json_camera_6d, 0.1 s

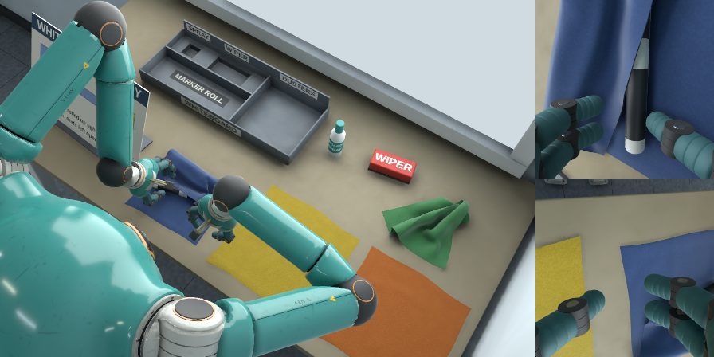R -134 110 1323, -28 35 90, -75 -66 2, 30, tips 0 -24 145, 12 23 147, -12 23 147. L -254 12 1438, 27 12 96, -32 95 -3, 32, tips 0 25 145, 12 -24 146, -12 -24 146. Base. Camera 1264, 3 -53 -85
{"right": {"position": [-0.134, 0.110, 1.323], "rotation": [-0.602, 0.663, -0.445, -0.748, -0.664, 0.022], "gripper": 0.030, "thumb": [0.000, -0.024, 0.145], "index": [0.012, 0.023, 0.147], "middle": [-0.012, 0.023, 0.147]}, "left": {"position": [-0.254, 0.012, 1.438], "rotation": [0.908, 0.300, -0.294, -0.323, 0.946, -0.032], "gripper": 0.032, "thumb": [0.000, 0.025, 0.145], "index": [0.012, -0.024, 0.146], "middle": [-0.012, -0.024, 0.146]}, "base": [0.000, 0.000, 0.000]}

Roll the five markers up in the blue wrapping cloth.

{"right": {"position": [-0.135, 0.109, 1.323], "rotation": [-0.602, 0.664, -0.444, -0.748, -0.663, 0.023], "gripper": 0.030, "thumb": [0.000, -0.024, 0.145], "index": [0.012, 0.023, 0.147], "middle": [-0.012, 0.023, 0.146]}, "left": {"position": [-0.256, 0.011, 1.438], "rotation": [0.910, 0.296, -0.292, -0.320, 0.947, -0.038], "gripper": 0.033, "thumb": [0.000, 0.025, 0.145], "index": [0.012, -0.024, 0.146], "middle": [-0.012, -0.024, 0.146]}, "base": [0.000, 0.000, 0.000]}
